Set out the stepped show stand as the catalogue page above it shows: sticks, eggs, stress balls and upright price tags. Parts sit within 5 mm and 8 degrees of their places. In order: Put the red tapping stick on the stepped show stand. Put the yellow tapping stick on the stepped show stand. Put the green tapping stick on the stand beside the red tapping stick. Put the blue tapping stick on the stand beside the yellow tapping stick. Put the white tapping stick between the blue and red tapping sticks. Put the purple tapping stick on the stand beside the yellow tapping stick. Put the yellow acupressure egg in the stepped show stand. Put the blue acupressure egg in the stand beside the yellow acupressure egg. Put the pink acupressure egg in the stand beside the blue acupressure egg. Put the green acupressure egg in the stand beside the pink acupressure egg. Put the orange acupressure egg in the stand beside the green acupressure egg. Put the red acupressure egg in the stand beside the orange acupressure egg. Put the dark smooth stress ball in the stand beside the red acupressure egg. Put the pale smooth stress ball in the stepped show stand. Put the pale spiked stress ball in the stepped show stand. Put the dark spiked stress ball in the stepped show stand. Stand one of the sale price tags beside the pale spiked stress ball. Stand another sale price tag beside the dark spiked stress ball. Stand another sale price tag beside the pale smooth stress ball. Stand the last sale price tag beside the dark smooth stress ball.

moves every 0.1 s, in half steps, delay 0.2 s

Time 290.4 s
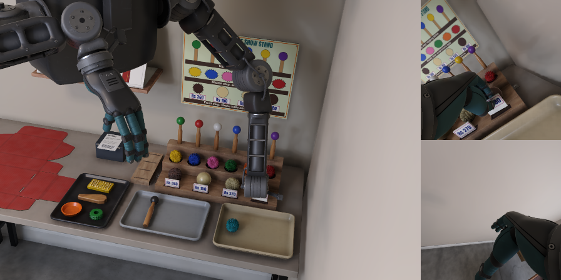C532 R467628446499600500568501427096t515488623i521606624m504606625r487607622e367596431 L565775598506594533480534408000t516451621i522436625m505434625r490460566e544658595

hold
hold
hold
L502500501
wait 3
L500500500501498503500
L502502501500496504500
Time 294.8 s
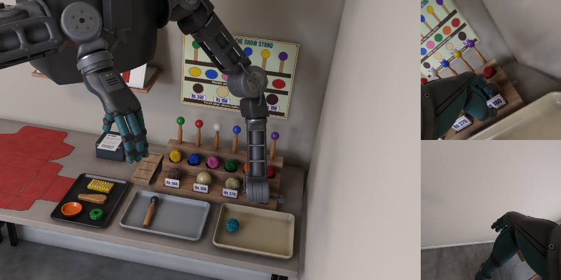C532 R467628446499600500568501427096t515488623i521606624m504606625r487607622e367596431 L565779598505595532486533407025t514470624i523431625m505430625r490460566e541661591

L489422443
L484424426
L482430419
L485438427
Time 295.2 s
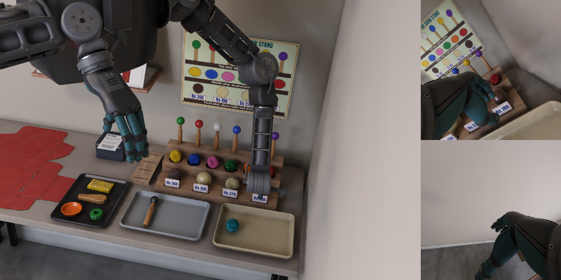C532 R467628446499600501568501427096t515488623i521606624m504606625r487607622e366596431 L563763588505595532486532406035t514478624i524429625m506428625r490460566e550651596

L490454448
L493472466
L495486485
L499496493
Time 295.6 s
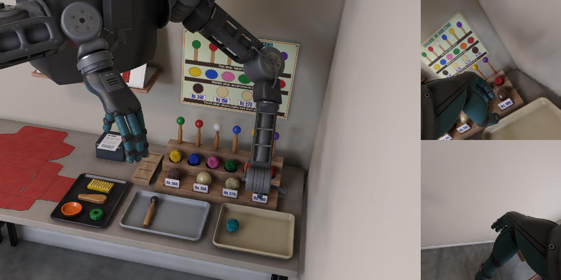C532 R467628446499600500568501427096t515488623i521606624m504606625r487607622e367596431 L561753577505595532486533406035t514478624i524429625m506428625r490460566e552648594

hold
hold
hold
hold
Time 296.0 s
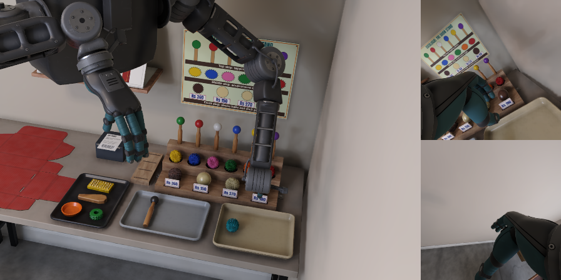C532 R467628446499600500568501427096t515488623i521606624m504606625r487607622e367596431 L561753576505595532486533406035t514478624i524429625m506428625r490460566e553648593

hold
hold
hold
hold
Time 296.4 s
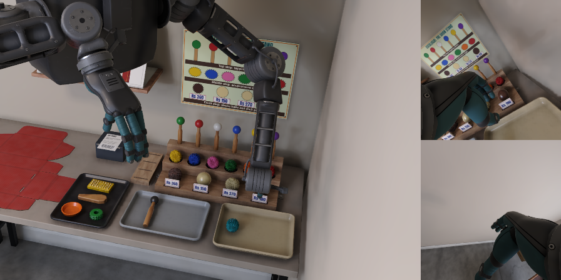C532 R467628446499600500568501427096t515488623i521606624m504606625r487607622e367596431 L561753576505595532486533406035t514478624i524429625m506428625r490460566e553648593

hold
hold
hold
hold
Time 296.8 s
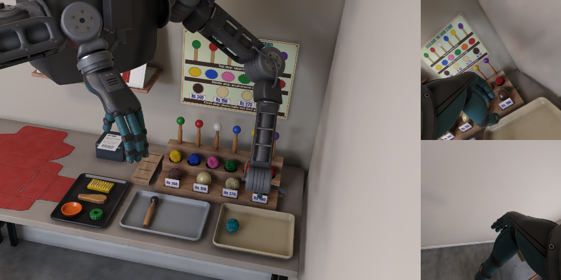C532 R467628446499600500568501427096t515488623i521606624m504606625r487607622e367596431 L561753576505595532486533406035t514478624i524429625m506428625r490460566e553648593

done
